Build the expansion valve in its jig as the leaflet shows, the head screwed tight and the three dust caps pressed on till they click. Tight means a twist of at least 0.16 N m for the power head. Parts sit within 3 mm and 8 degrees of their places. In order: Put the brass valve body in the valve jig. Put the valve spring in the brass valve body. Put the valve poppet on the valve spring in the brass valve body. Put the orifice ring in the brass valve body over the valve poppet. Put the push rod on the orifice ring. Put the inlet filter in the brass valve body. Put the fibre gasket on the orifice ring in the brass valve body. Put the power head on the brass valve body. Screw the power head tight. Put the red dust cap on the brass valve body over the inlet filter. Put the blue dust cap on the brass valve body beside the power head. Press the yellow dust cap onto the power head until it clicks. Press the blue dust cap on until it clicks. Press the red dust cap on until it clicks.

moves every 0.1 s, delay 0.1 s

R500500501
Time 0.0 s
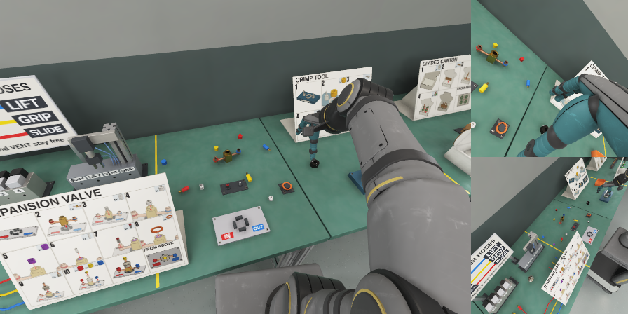C546 R550593353500600500489500599080t513490603i518589604m503590605e538549252

R496502506t500506501i500494501m500494500
R489505514500499500500t500511501i500489501m500488500
R479509526500497500500t500511501i500488501m500488500
R469514538500495500500t500512500i500489500m500488500
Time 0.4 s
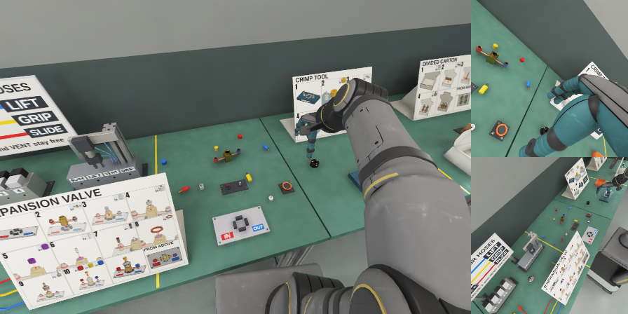C546 R548594356500600500488500599067t513499605i518578606m503579605e538548254

R461519546500493500500t500511500i500489500m500488500
R456522551500492500500t500505500i500498500m500498500
R455524553500492500500t501518498i500490499m500494499
R454526553500492501500t500503500i500497500m500497500
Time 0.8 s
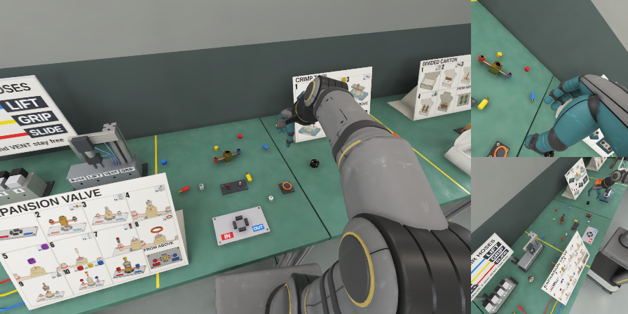C546 R535600371501600499480501598046t513511605i518569606m503571605e539547268

R455529552501492501500t501512498i500491499m500493499
R455531552501492501500t500495500i500502500m500499500
R456533551501492500500
R457535550501492500500
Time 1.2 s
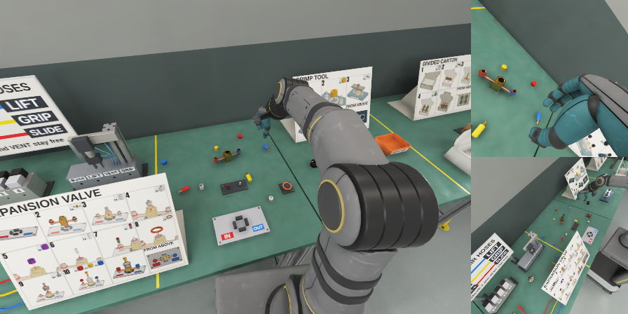C546 R523608384500600499473501596037t513516604i518565605m503566605e539549281

R458539548501492500500
R460542546501492500500
R462547543501492501500
R465551540501492501500
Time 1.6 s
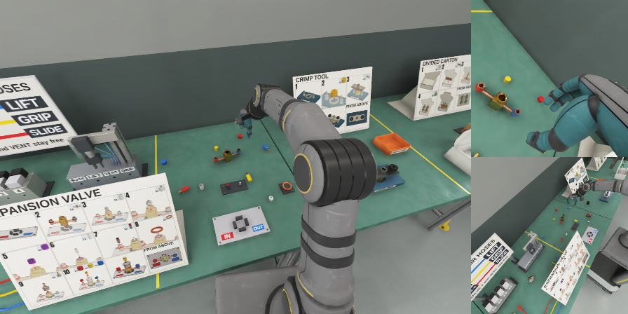C546 R510620399501600499465501594043t513511604i518567605m503567605e537556298

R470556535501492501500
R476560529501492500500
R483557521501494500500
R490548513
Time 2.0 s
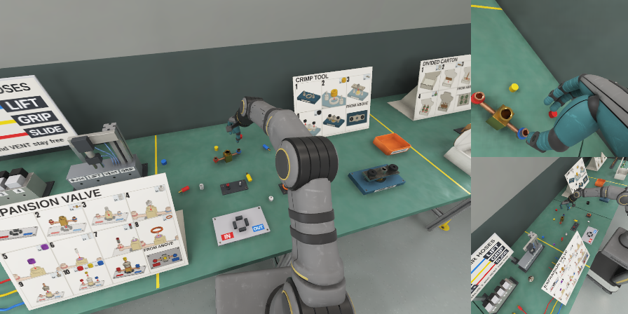C546 R500639410500600499457501590043t513511604i518567605m503567605e533570315

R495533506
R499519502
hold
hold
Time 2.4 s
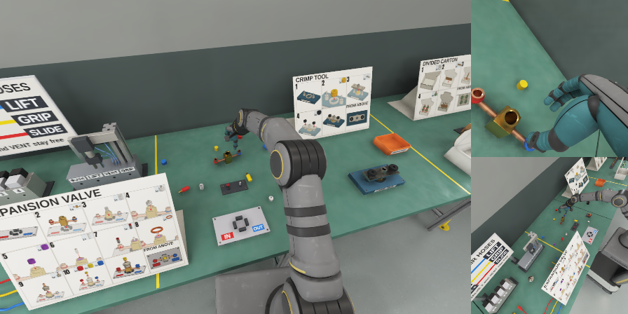C546 R499647411500600500455500590043t513511604i518567605m503567605e533574318

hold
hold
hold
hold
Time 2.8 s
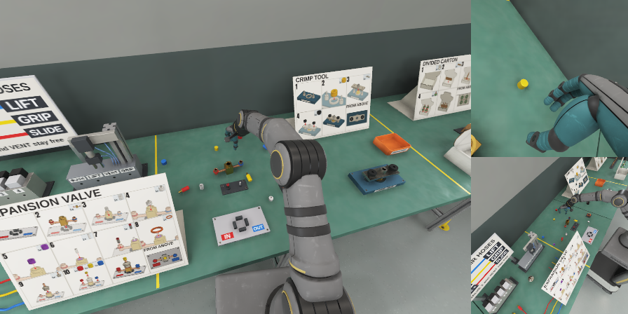C546 R499648411500600500455500590043t513511604i518567605m503567605e533574318

hold
R501499500
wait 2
R501488500
R501477500
R501461501
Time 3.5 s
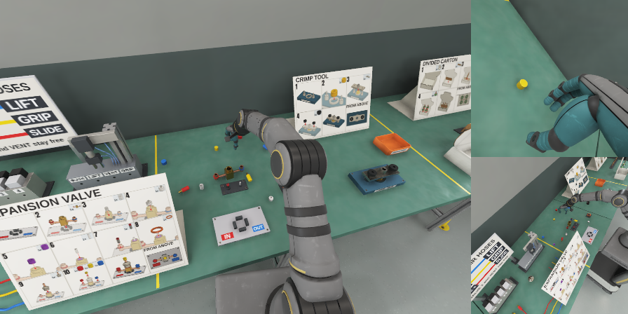C546 R499646411500600500455500590043t513511604i518567605m503567605e533574318

R500451501
R500451500
R500460500
R501474499
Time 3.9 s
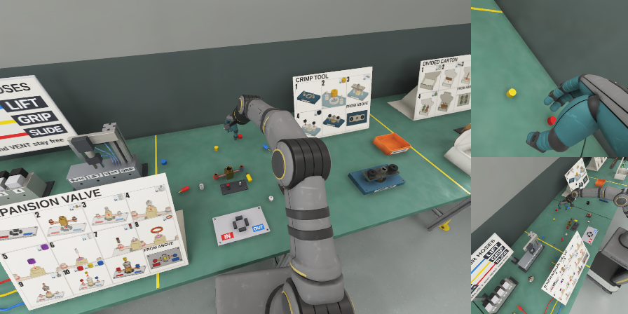C546 R499633412500600500455500590043t513511604i518567605m503567605e533571315

hold
hold
hold
hold
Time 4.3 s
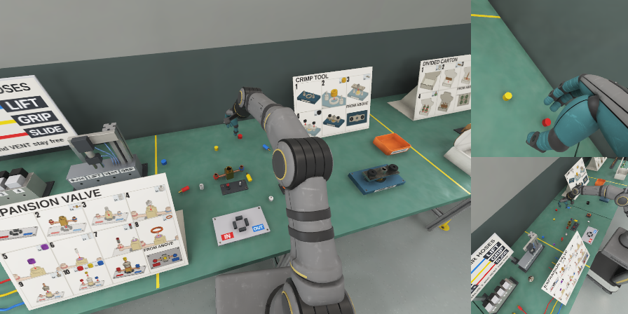C546 R499628412500600500455500590043t513511604i518567605m503567605e533569314

hold
B496502503
B485507512
R499499499 B471513523
B458518532
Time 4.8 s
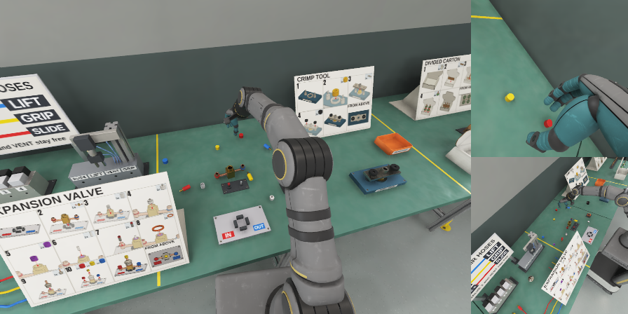C546 R499629411500600499455500590043t513511604i518567605m503567605e531569311

B451520538
B451520538
B459518533
B471513523
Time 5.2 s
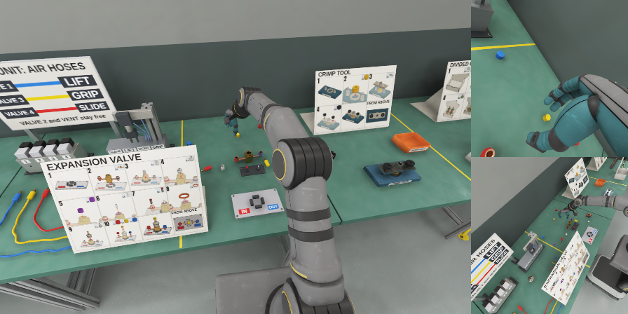C546 R499628412500600500455500590043t513511604i518567605m503567605e532570313

hold
hold
hold
hold
